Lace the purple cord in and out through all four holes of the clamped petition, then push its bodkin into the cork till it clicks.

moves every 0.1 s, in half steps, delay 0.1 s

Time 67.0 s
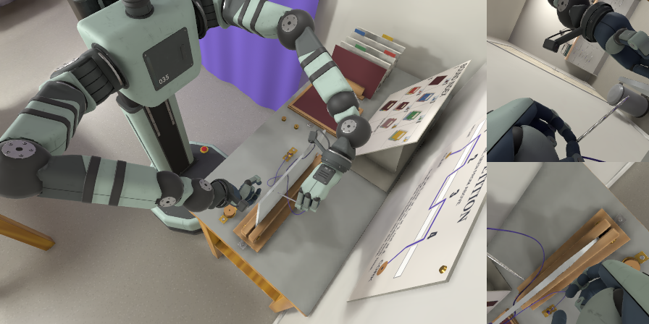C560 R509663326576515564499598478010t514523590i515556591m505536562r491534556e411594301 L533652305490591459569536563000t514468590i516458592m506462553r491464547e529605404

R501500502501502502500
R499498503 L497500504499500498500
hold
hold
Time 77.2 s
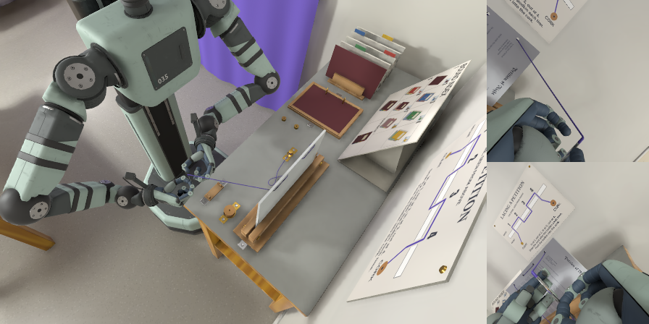C560 R461680338577485562563501422000t515533590i516541591m506538553r491537547e379642305 L461670335438491422422501562010t515477591i515445592m505463562r491466556e518671431

R501498502t501509495i502491494
Rt500506496i501494496r500499501
Rt500503498i501497498m500500502r500499502
Rm500499503r500498503
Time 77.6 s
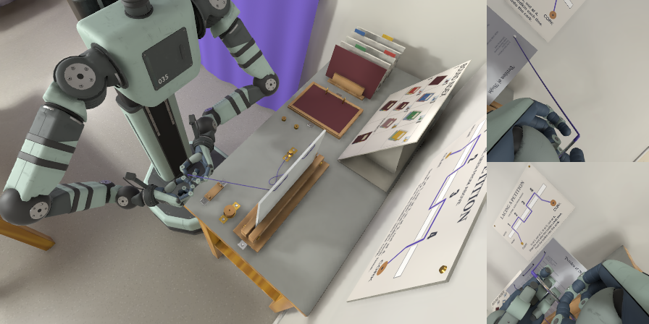C560 R461680338577485562563501422000t515533590i517541591m506538554r491536548e379642305 L460670334438491422422501562010t515477591i515445592m505463562r491466556e517672429

hold
hold
hold
Rt500505497i500496497m500500501r500500501 L500498504
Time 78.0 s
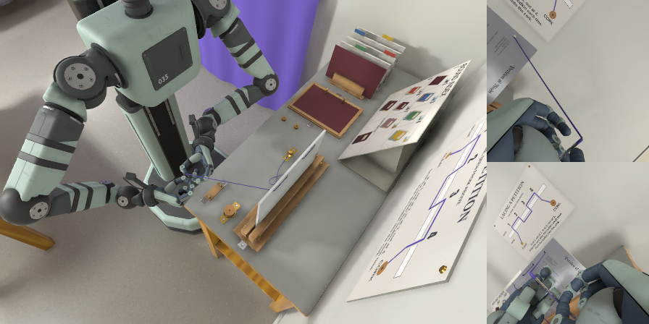C560 R461680337577485562563501422000t515533590i517542591m506537556r491535550e379642305 L460670334438491422422501562010t515477591i515445592m505463562r491466556e517672429

hold
Rt500506497i500495497
Ri501494496
Rt500507496i501493496m500500499r500500499
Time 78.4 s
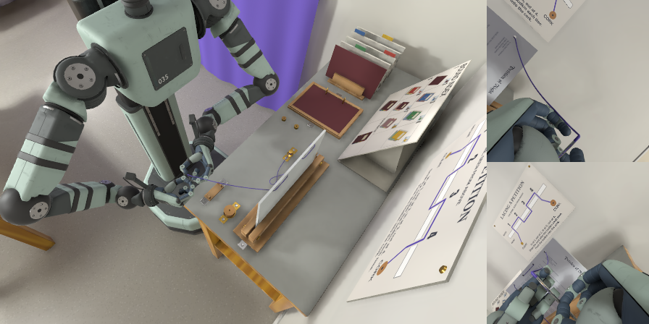C560 R461680337577485562563501422000t515533590i516542591m506537557r491535551e379642305 L460669334438491422422501562010t515477591i515445592m505463562r491466556e518672429

hold
Rt501508495i502492494r500501499
hold
Rt501510494i502491494m500501499r500501499
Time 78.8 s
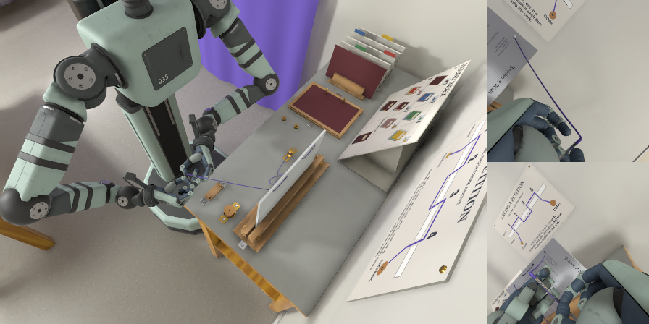C560 R461680337577485562563501422000t515533590i516542591m506537556r491535549e379642305 L460669334438491422422501562010t515477591i515445592m505463562r491466556e518672429

hold
Rt501511494i502490493m500501498r500500499
Rt502512493r500500499
Ri503489492r500500499 L501498502503500501500t500497500i500504500
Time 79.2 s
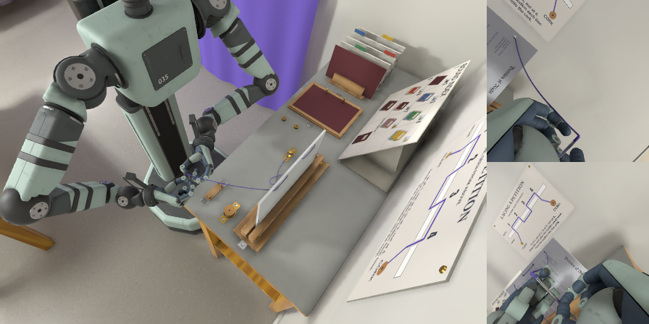C560 R461680338577485562563501422000t515533590i516542592m506538554r491536548e379642305 L460669334438491422422501562010t515477591i515445592m505463562r491466556e518672429

L502496504507500501500t500496500i500506500
Lt500496500
Li501506500
L499498503502500499500t500498500i501506500
